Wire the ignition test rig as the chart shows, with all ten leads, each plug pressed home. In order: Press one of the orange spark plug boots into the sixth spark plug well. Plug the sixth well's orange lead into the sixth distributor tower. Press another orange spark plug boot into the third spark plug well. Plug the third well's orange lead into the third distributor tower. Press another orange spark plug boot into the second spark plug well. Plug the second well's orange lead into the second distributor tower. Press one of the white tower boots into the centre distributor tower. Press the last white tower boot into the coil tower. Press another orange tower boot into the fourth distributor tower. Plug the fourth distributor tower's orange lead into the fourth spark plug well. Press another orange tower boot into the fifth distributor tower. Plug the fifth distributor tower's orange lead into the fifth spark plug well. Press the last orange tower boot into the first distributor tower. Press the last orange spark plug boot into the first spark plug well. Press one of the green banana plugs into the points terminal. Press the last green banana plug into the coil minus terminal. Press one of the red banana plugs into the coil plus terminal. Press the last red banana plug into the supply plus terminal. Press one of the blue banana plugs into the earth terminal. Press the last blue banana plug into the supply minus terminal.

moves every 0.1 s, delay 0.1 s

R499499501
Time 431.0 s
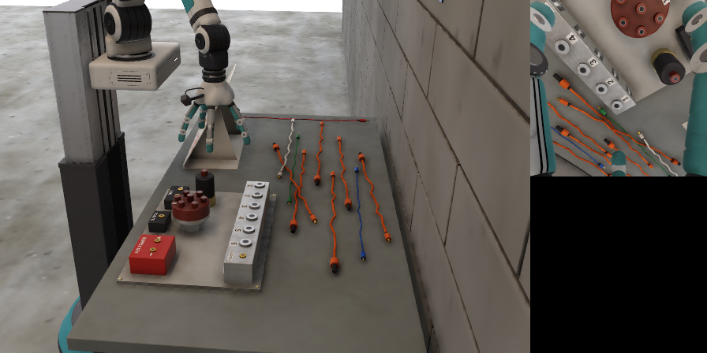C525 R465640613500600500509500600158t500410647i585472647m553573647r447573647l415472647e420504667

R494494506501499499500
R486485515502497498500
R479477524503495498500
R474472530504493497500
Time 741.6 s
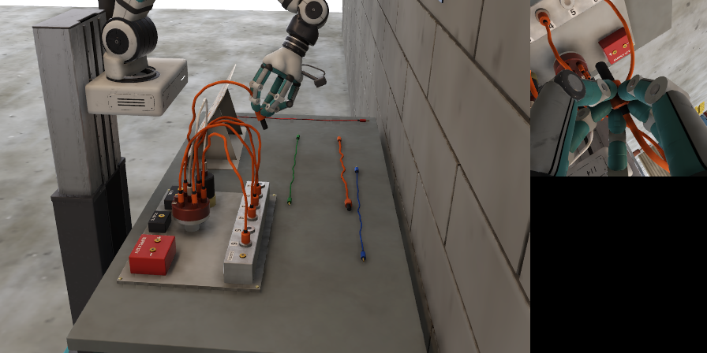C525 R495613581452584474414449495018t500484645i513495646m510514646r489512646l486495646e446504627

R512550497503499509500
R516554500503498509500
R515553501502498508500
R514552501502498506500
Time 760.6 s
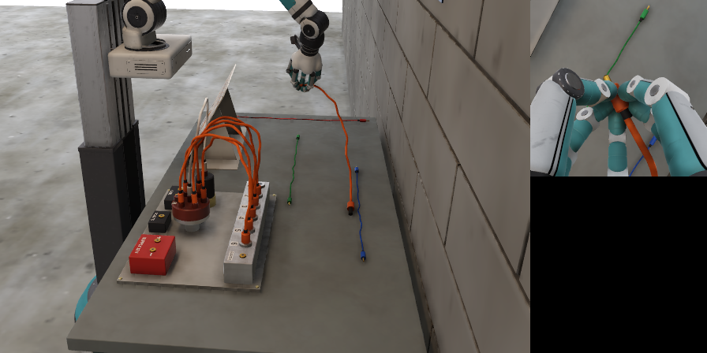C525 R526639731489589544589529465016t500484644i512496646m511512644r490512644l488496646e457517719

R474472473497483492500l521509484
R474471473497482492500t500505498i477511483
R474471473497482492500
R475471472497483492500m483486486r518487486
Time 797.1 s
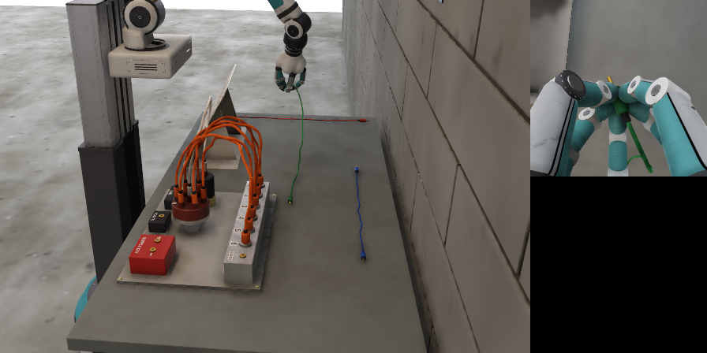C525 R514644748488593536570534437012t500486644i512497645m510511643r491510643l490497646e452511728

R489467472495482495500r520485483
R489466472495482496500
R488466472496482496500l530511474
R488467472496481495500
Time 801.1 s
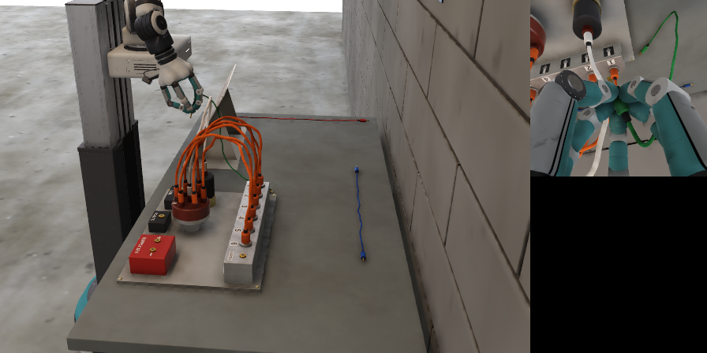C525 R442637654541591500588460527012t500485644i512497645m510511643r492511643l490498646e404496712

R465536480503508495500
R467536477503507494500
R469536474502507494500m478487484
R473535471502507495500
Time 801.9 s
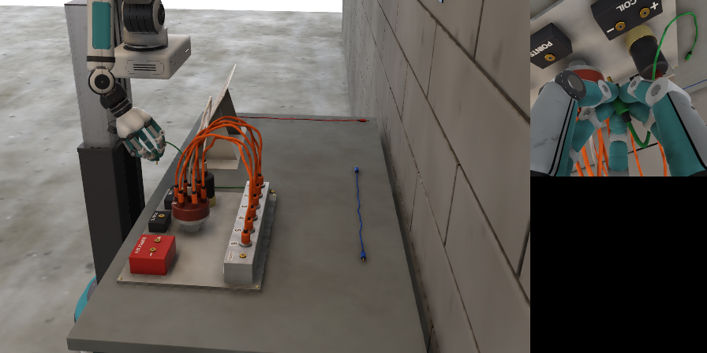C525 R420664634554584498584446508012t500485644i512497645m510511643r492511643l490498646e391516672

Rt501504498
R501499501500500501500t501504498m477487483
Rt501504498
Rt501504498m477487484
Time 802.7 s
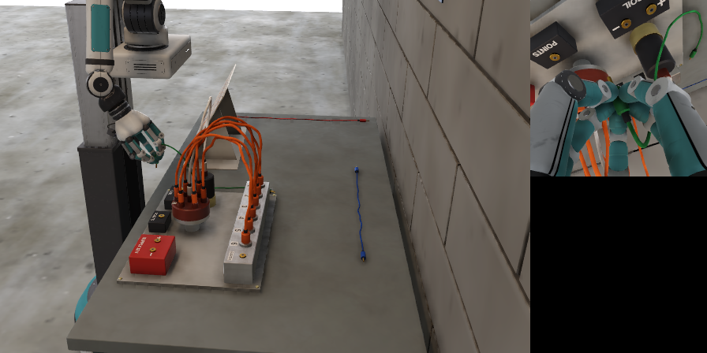C525 R420666630555583498583445505013t500485644i512497645m510511643r492511643l490498646e391518670

R501525453503507494500t501504498r522487483
R506528460503507495500t501504498
R510531470502507495500t501504498
R512530483501505497500t501504498
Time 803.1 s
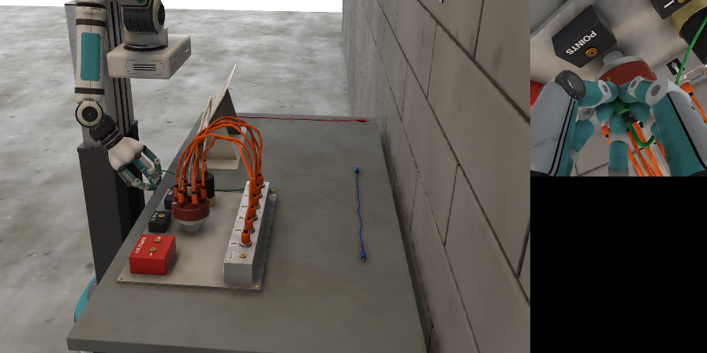C525 R421678611562579496578438494013t500485644i512497645m510511643r492511643l490498646e388534657

R511525493t501504498
R507515499t501504498
Rt501504498r522487482
Rt501504498
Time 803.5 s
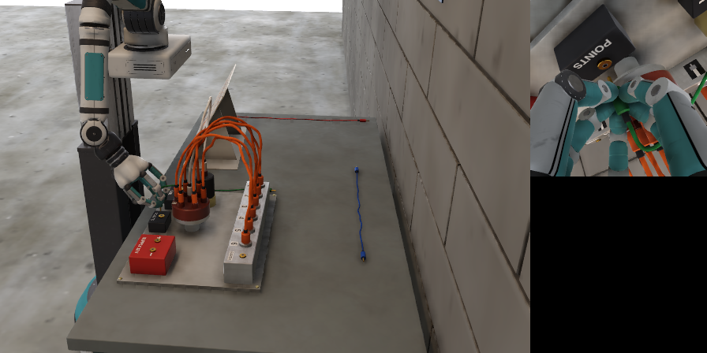C525 R425687608563577495577437491012t500485644i512497645m510511643r492511643l490498646e390545651

R500499501t501504498
Rt501504498r522487483
Rt501504498
R501499501t501504498
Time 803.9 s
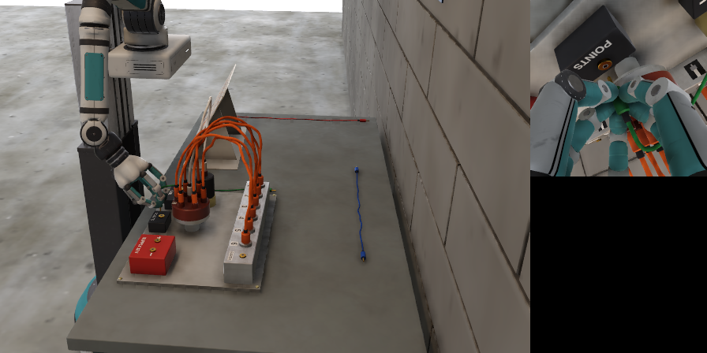C525 R425687607563577495577437491012t500485644i512497645m510511643r492511643l490498646e390545651

R502499502t501504498
Rt501504498i472509477r522488483
R501499501t501504498
Rt501504498
Rt501504498
R500501501t501504498
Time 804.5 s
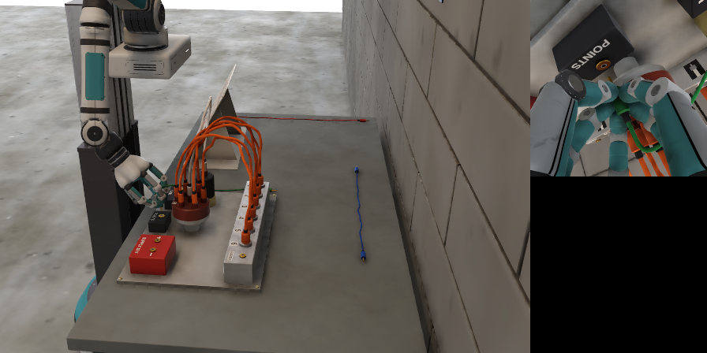C525 R425687608563577495577437491012t500485644i512497645m510511643r492511643l490498646e390545651

R500504501500500499500t501504498
R500507501t501504498
R500506501t501504498l532511470
R500505501t501504498
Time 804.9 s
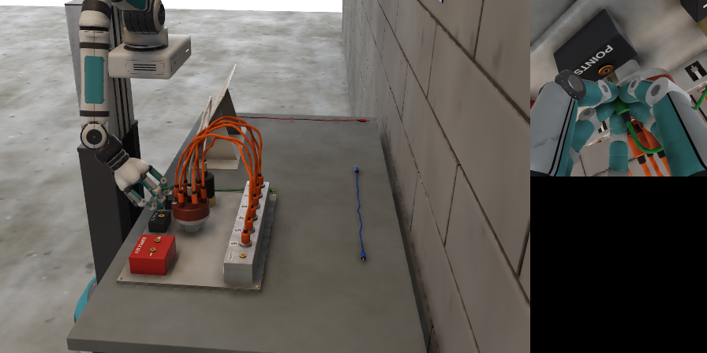C525 R425689608564577495576436491012t500485644i512497645m510511643r492511643l490498646e389547650

R500504501t501504498
R501503501t501503498
R501503501t501503498m477488483
R501503501r522488484
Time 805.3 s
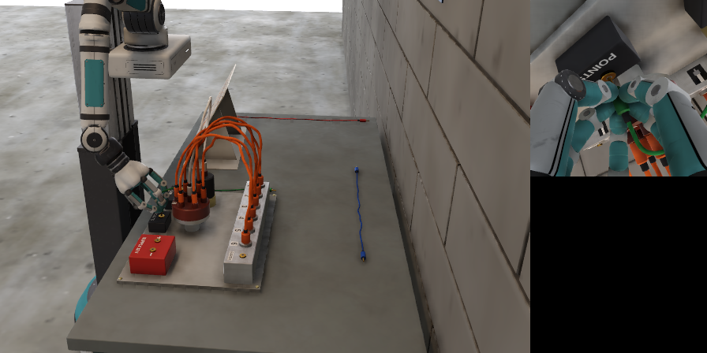C525 R425691608564577495576436491013t500485644i512497645m510511643r492511643l490498646e389549649

R500505501t501504499i473509479
R501507501t501503499m477487483
R502508501t501503499i473508478r522488484
R502508501t501503498i472508477
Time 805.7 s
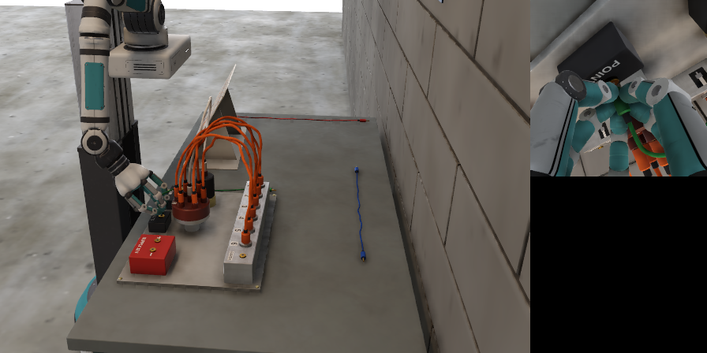C525 R425693608564577495576436491013t500486644i512498645m510512643r492511643l490498645e389550649

R502509501t501503499i473507479
R502509501t501502499
R502509501t500511492i474505481m485480485r513480485l527505480
hold
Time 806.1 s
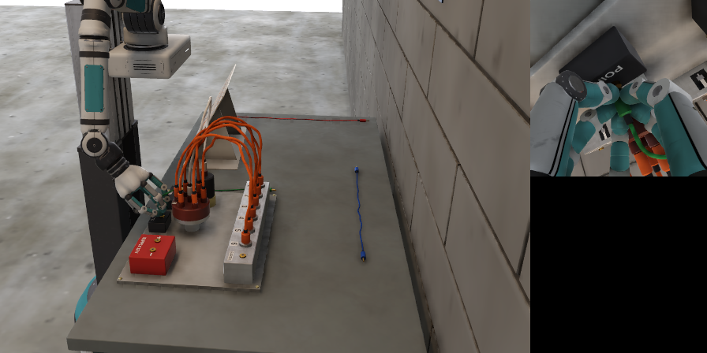C525 R425695608564577495576436491012t500488642i512499645m510513644r492512643l490499645e389553648

Rr513481485
Rm485482485l527506479
hold
R502503501t500506496i483504490m490489492r509489492l517504489
R501501501t500501500i497501499m498498499r502498499l503501499
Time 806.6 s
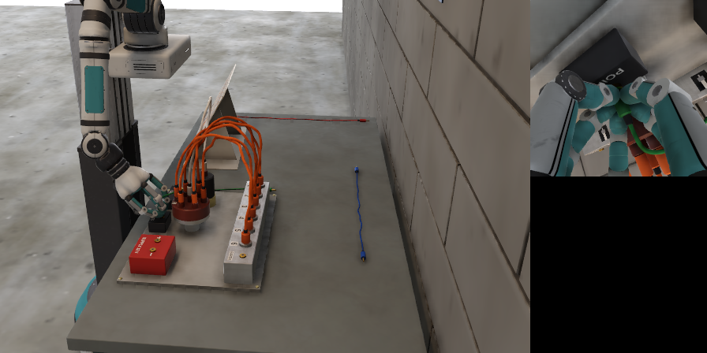C525 R425695608564577495576436492012t500488642i512499645m511512643r492511643l490499645e389553648

R500499501t500499500i501500500m500501500r500501500l499500500
hold
R500498501t500499499i500500499m500500499r500500499l500500499
R497494501t500499500i500500499r500500499l500500499
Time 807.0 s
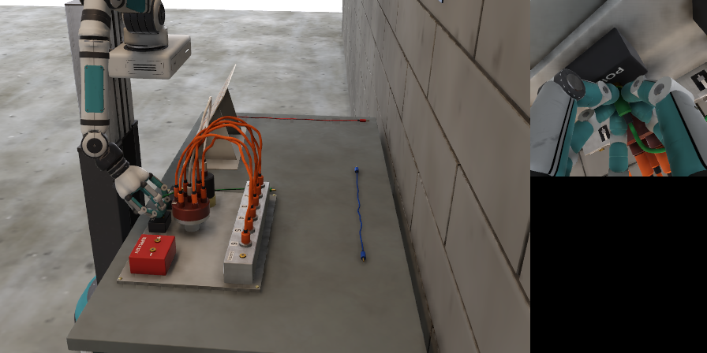C525 R425695608564577495576436491016t500487642i515498646m512514644r490513644l488498646e389552648

R492489501t500498500i501499499m500501499r499501499l499499499
R488484502t500499500
R485480503m500501500r500501500
R482477503t500500501i502499501m500501501r500501501l498499501
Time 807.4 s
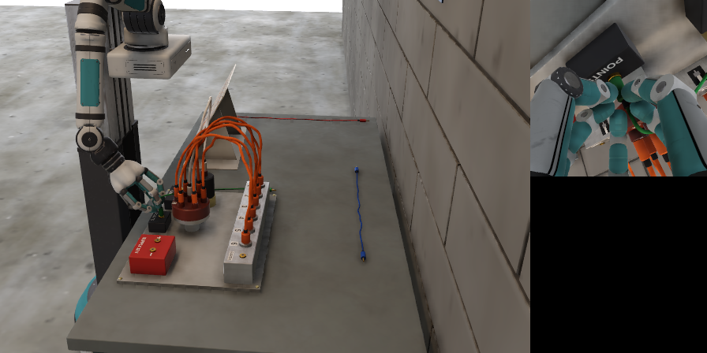C525 R421690608564577495576436491018t500485642i515498645m512514643r490514643l487498645e387548650

R484480502t500496503i506497501m501503502r498502502l494497501
R491489501t500494503i506496501m501503502r498503502l492496501
Rt500494503r498503502l493497501
Ri502498501m500502502r498503502l495498501
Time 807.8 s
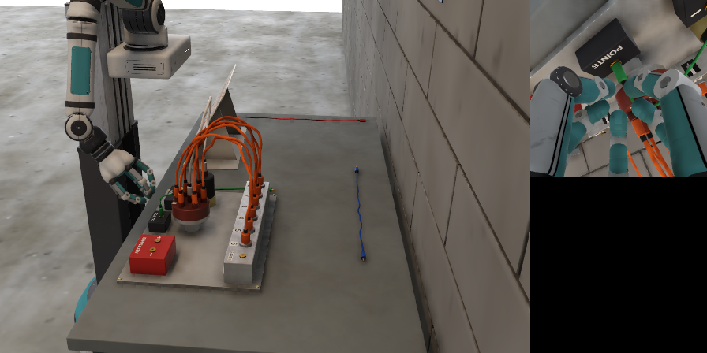C525 R415683608564577494576436491026t500480645i521494646m513517645r488516645l481494646e383542653

Rt500498501
R500493501500501500500m500501501l499499500
R497479502501504500500
R496466502504508501500
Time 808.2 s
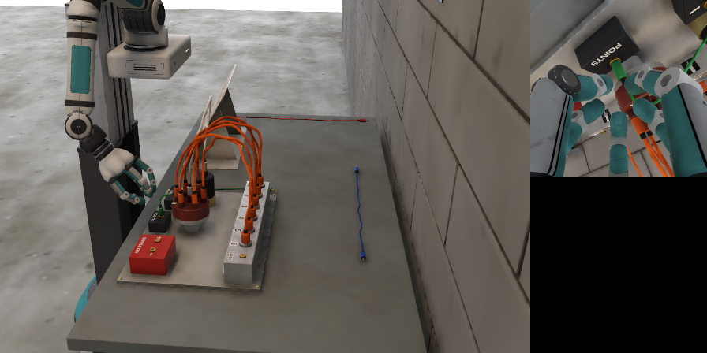C525 R415681608564577494576436490029t500478646i522493647m513519647r487518646l478493647e384542654

R499457502507511501500t500499500
R504453501509513501500
R506451501510514501500
R507450501510515501500
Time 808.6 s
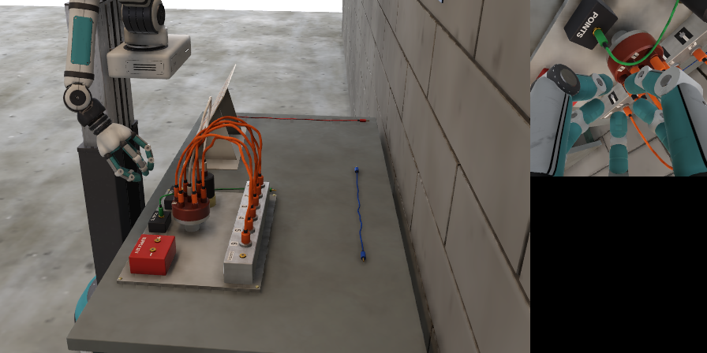C525 R415663609561579491574439470030t500477646i522493647m513519647r487518646l478493646e386527663

R508449501509515501500
R509449501508515501500
R511449500507515500500
R514449500506515500500
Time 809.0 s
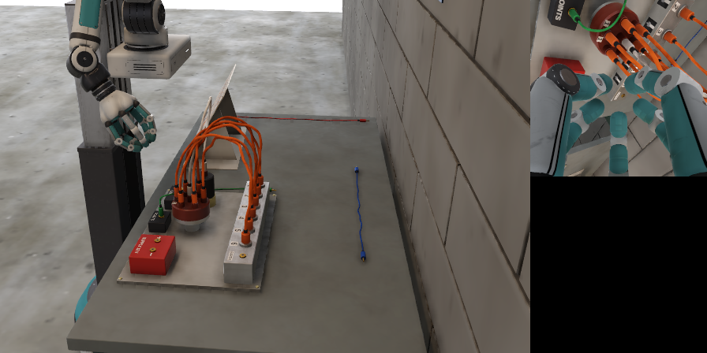C525 R418641609557581488565446447030t500477646i522493647m513519647r487518646l478493646e391512677

R518451501506514500500
R525456501506513500500
R534467500508511500500
R543478499510509500500
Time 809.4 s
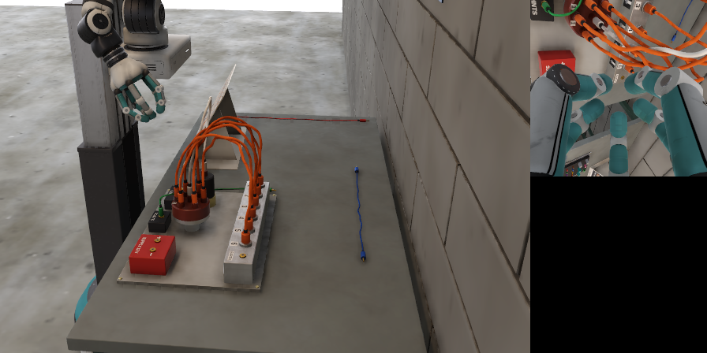C525 R429620608553583484551453428030t500477646i522493647m513519647r487518646l478493646e398501695

R549490498511508499500
R550496498511507500500
R546495498509506500500
R535492499506505500500
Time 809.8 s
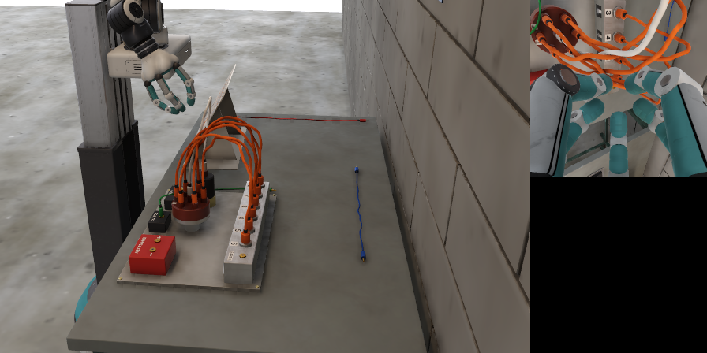C525 R450617608551585491543466417030t500477646i522493647m513519647r487518646l478493646e405502693

R518494501503503500500
hold
R499499501500500499500
hold
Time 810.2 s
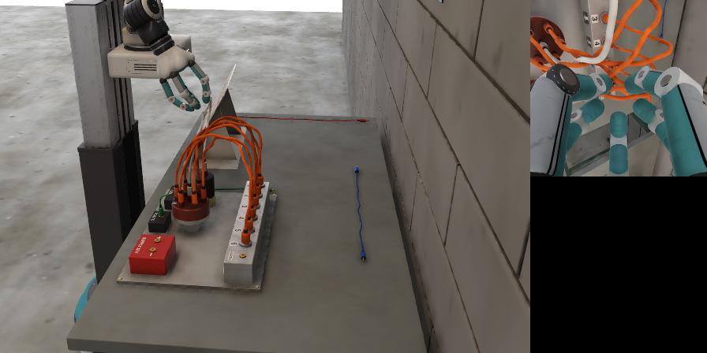C525 R455615608551586492541468414030t500477646i522493647m513519647r487518646l478493646e406502693

hold
hold
hold
B498503500
B494510500
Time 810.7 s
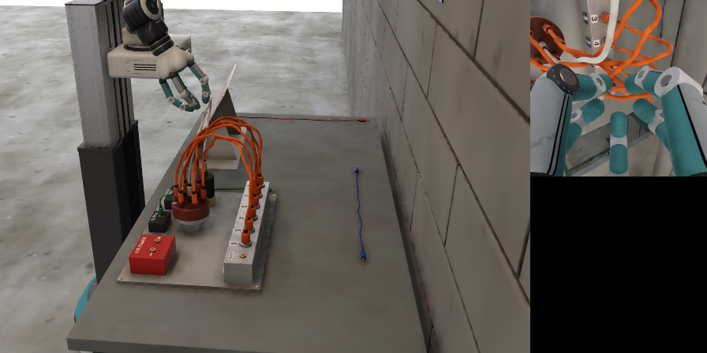C525 R455616608552585492541468414030t500477646i522493647m513519647r487518646l478493646e406502693

B490519500
B485527500
B481534500
B478539500
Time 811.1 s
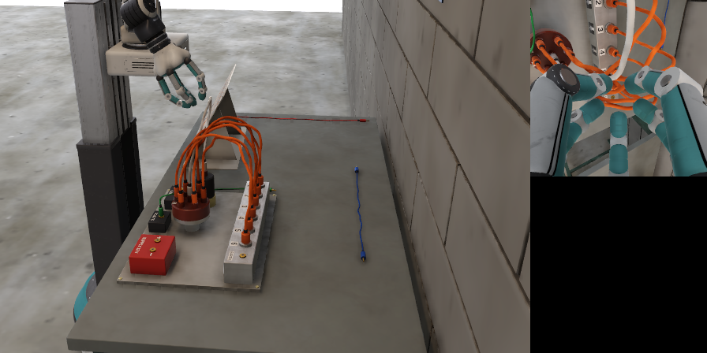C525 R451616617551585493541468414030t500477646i522493647m513519647r487518646l478493646e403502701

B476544500
B474547501
B472549501
B472549500
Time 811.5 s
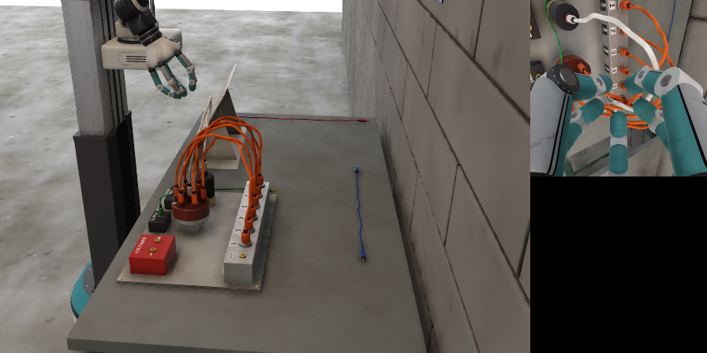C525 R440615640552585493541468415030t500477646i522493647m513519647r487518646l478493646e392502726

B473548500
B474546500
B477542500
B480536500
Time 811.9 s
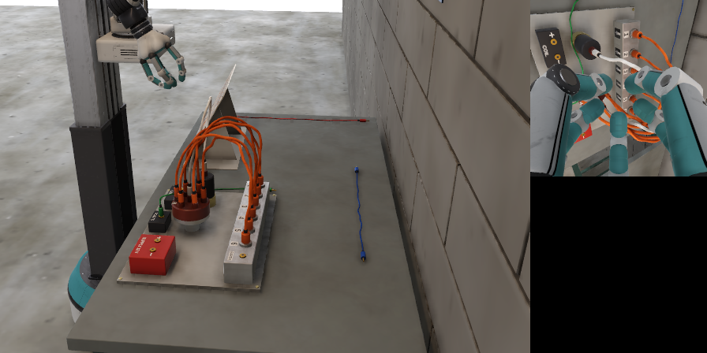C525 R432615659552585492541468415030t500477646i522493647m513519647r487518646l478493646e384502742

B483529500
B487522500
B492514500
hold
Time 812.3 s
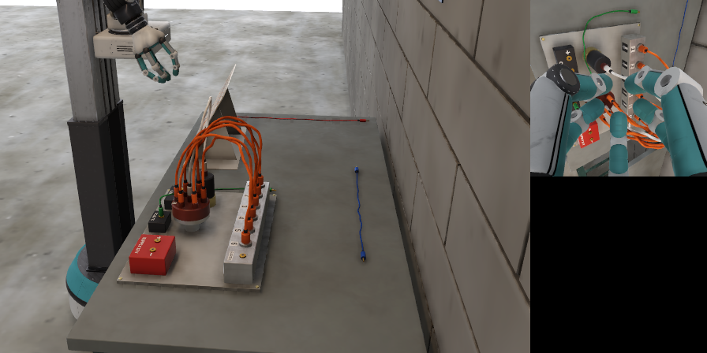C525 R426615672552585492541468415030t500477646i522493647m513519647r487518646l478493646e378502756

hold
R501501498
hold
hold
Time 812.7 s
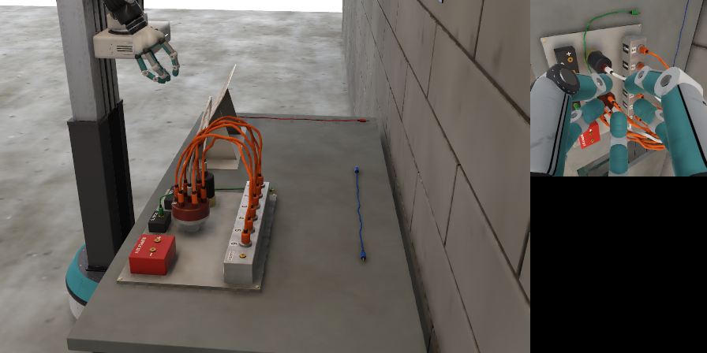C525 R426616671552585493541468415030t500477646i522493647m513519647r487518646l478493646e377502757

hold
R509507501502507500500
R518516501505514501500
R522520501506517501500
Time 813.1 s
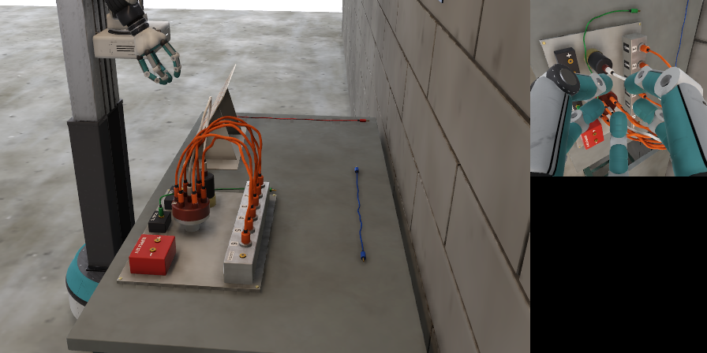C525 R428618672551586491535470411030t500477646i522493647m513519647r487518646l478493646e378502757

R522519501506518501500
R521518501506518501500
R521518501506518501500
R521518501506518501500
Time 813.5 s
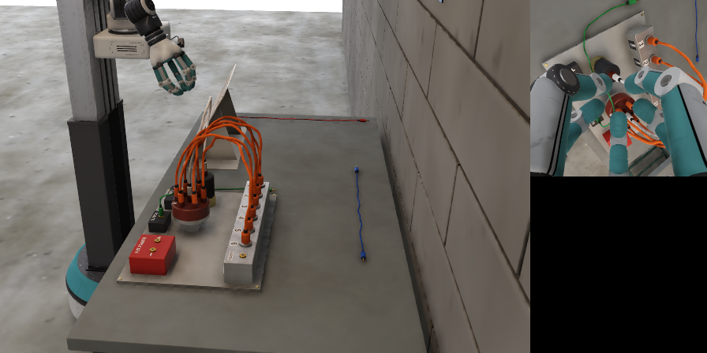C525 R439628671545588486507481402030t500477646i522493647m513519647r487518646l478493646e385506753

R521518501505518501500
R521518501505518501500
R521518501506518500500
R521518501506518500500
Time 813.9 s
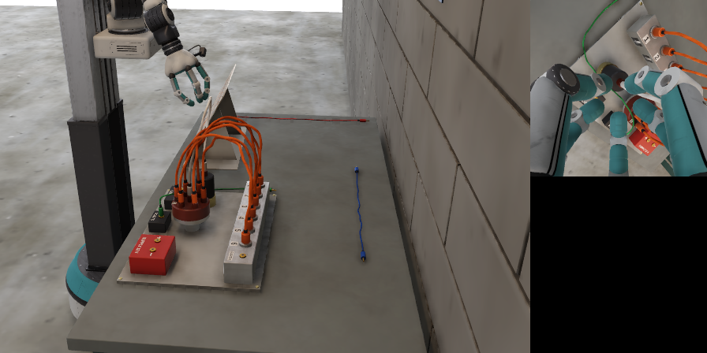C525 R447635671540590482484488402030t500477646i522493647m513519647r487518646l478493646e390508750

R520518501506518501500
R520518501506518501500
R521517501506518501500
R521518501506518501500
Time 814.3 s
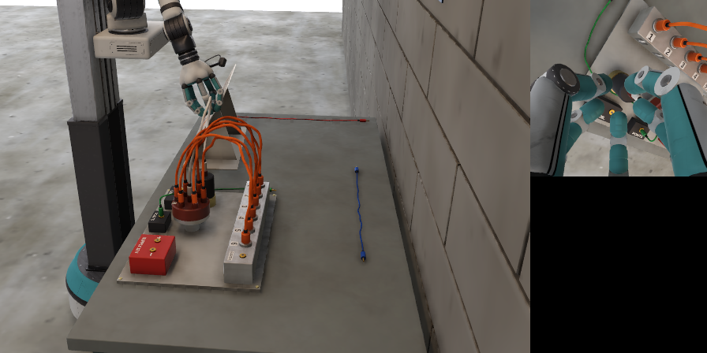C525 R457644671533592481455498411030t500477646i522493647m513519647r487518646l478493646e399515745

R521518501505518500500
R520518501505518500500
R520518501506518501500
R520518500506518501500
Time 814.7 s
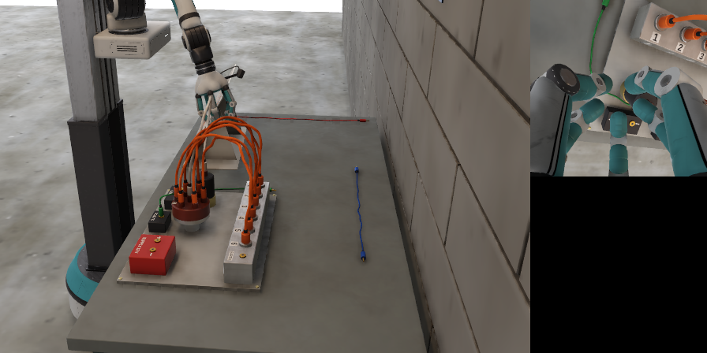C525 R466653671527595481433504426030t500477646i522493647m513519647r487518646l478493646e408522742

R521518500506518500500
R520518501506518500500
R520518501506518501500
R520518501506518501500
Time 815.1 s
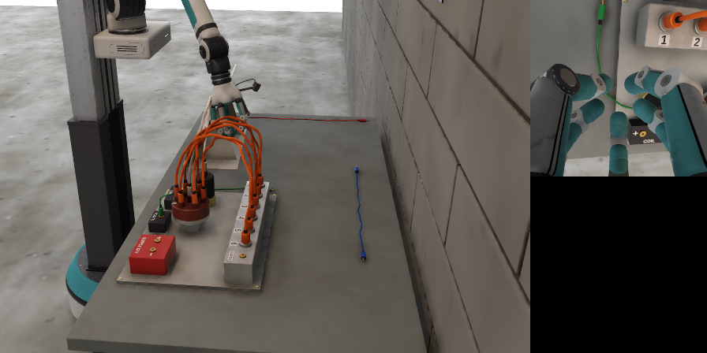C525 R474660671521596483418509444030t500477646i522493647m513519647r487518646l478493646e414528739

R520518500506518501500
R520518500505518500500
R519519500505518500500
R519519501506517500500
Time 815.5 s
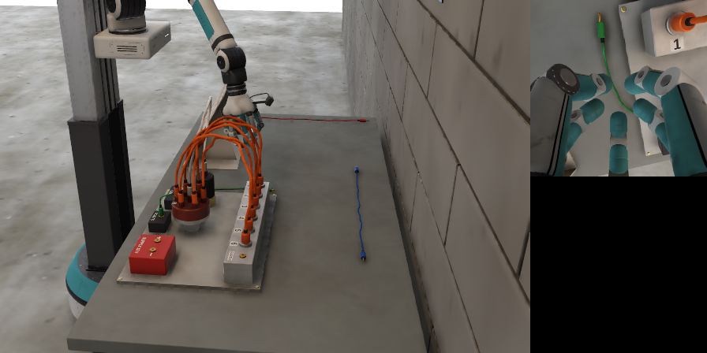C525 R484670671515598487405511472030t500477646i522493647m513519647r487518646l478493646e423542736

R520519501506517501500
R519519500506518501500
R518520501506518501500
R517521501506518500500
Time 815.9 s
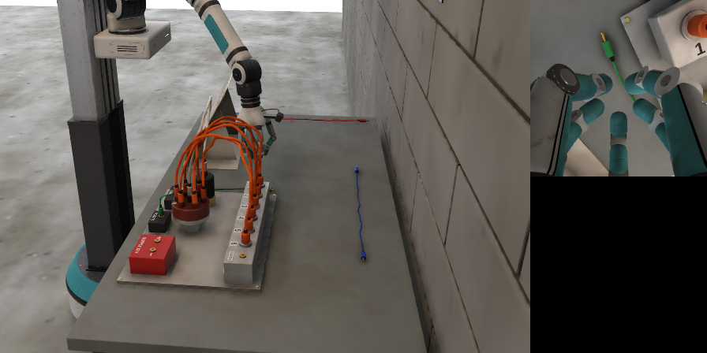C525 R493679671511599493401511500030t500477646i522493647m513519647r487518646l478493646e429556734

R515522500505517500500
R511526500504513500500
R506527501502508500500
R502518501501504500500
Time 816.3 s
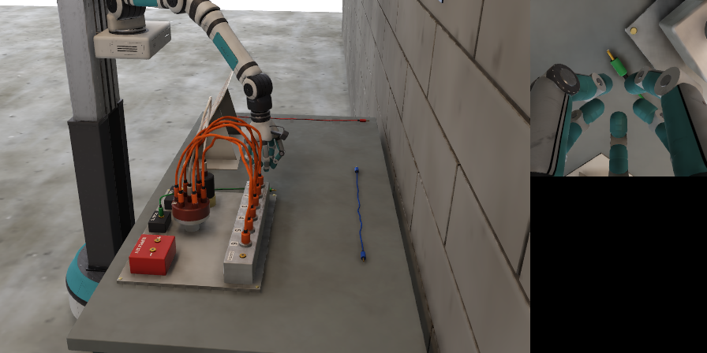C525 R498690671509600498402509520030t500477646i522493647m513519647r487518646l478493646e432572732

hold
hold
hold
hold
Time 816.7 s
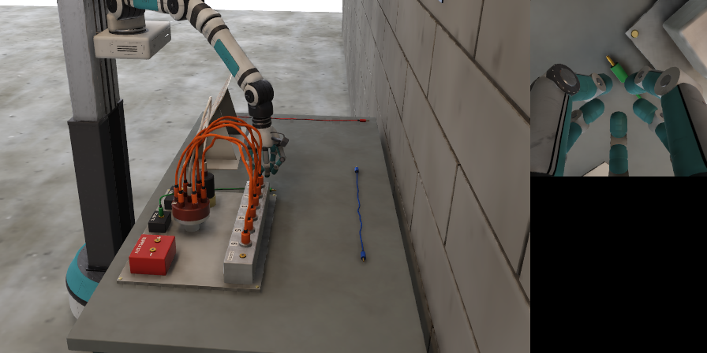C525 R498692671509600498403509521030t500477646i522493647m513519647r487518646l478493646e432574732

hold
hold
R498498501
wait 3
R501514501
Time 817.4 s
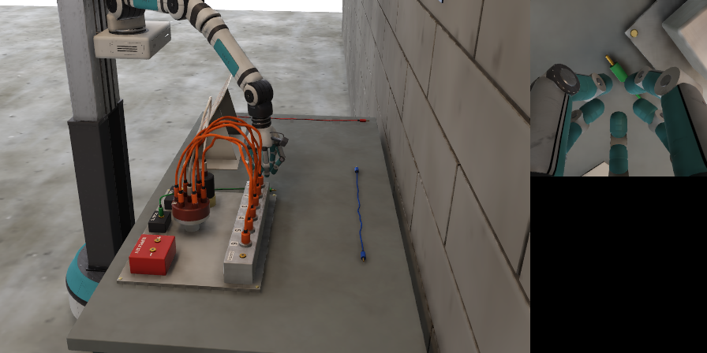C525 R498692671509600498403509521030t500477646i522493647m513519647r487518646l478493646e432573732

R502527500500500499500
R502529501
R502521500
R500515501
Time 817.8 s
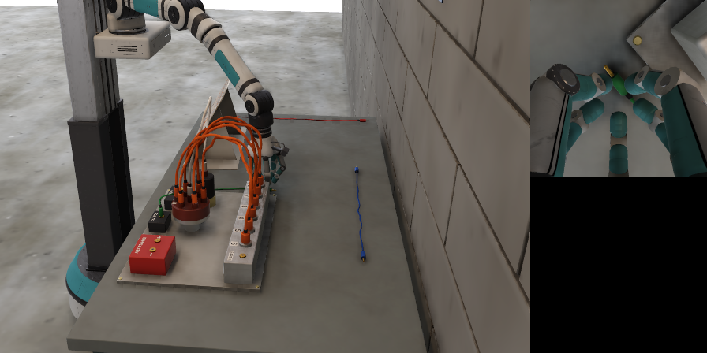C525 R499701670510600498403510521030t500477646i522493647m513519647r487518646l478493646e432583732

R499510501
R499505500
R499504501
hold
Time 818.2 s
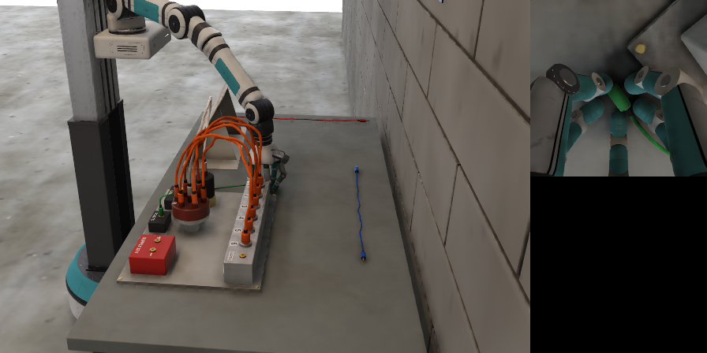C525 R499706670510599498403510521030t500477646i522493647m513519647r487518646l478493646e432589732

Rt500499500i498500500m499499500r501499500l501500500
R500501501i495501500m498496500r503496500l504501500
R501501501500500499500
R500501502499500494500i495502500m498496500r503496500l505502500
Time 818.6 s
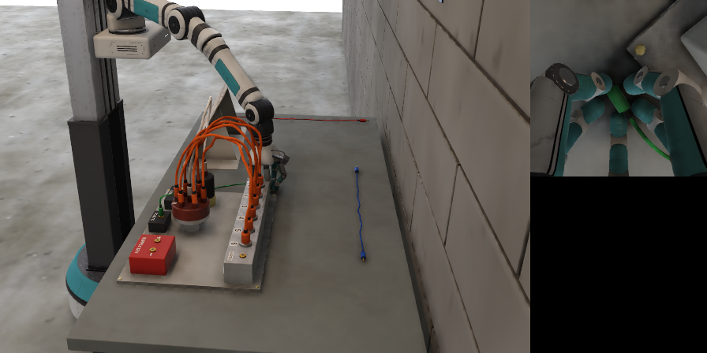C525 R500706670510599498403510521026t500476646i519494647m511516646r488516646l480493647e432589732

R498501502497500489500i495502500m501501501r502497501l505502500
R495500502496500485500i495502500m501502501r502497501l505502500
R494501503496500483500i495502500r499501501l505502500
R494501502497501484500i499500499l505502500
